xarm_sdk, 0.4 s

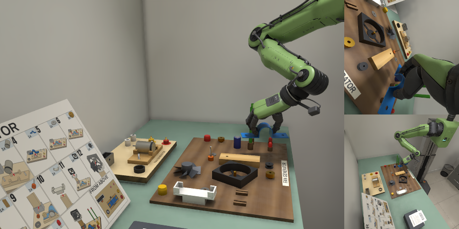R 98 -416 100, -47 -24 -85, 42 -91 2, 39, tips 15 11 124, 23 65 125, 6 65 125, -10 42 56. Base. Camera 1079 -195 428, -84 -47 -27, -48 88 -3
arm.set_servo_cartesian([98.3, -415.9, 100.3, 178.6, 31.8, 23.9])
arm.set_gripper_position(345)
arm.move_thumb(15.2, 11.0, 124.2)
arm.move_index(23.3, 64.9, 125.0)
arm.move_middle(5.9, 65.0, 125.1)
arm.move_ring(-9.9, 42.3, 56.4)
base.move(0.0, 0.0, 0.0)

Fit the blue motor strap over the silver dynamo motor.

arm.set_servo_cartesian([98.6, -415.8, 150.3, 178.6, 31.7, 24.0])
arm.set_gripper_position(209)
arm.move_thumb(15.3, 24.0, 123.1)
arm.move_index(22.6, 58.8, 123.3)
arm.move_middle(6.5, 58.9, 123.0)
arm.move_ring(-9.8, 41.9, 56.6)
base.move(0.1, 0.0, 0.0)
